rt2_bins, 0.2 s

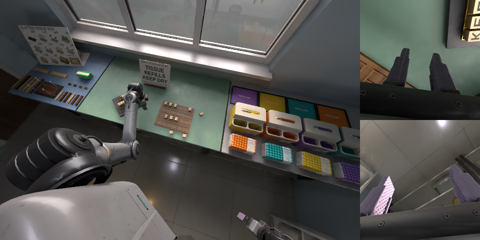R 280 -370 887, 0 0 -100, 0 100 0, 94. L 343 560 865, 0 1 -100, 47 89 1, 36. Base. Head 45 66. Camera 202 42 1653, 29 29 -91, 71 -71 0

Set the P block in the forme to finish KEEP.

0 128 128 128 128 128 128 0 146 87 128 128 129 103 158 128 128 128 128 128
